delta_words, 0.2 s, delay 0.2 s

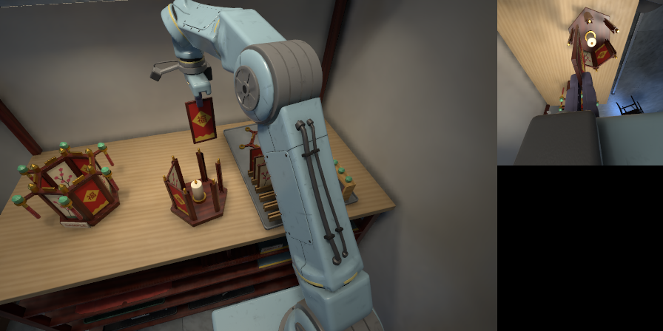R -138 350 587, 0 100 0, 39 0 -92, 4. Base. Camera 747, 0 72 69, 100 0 0

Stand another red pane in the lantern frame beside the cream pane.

R left 73 down 38 away 15 ccw 1 close 4
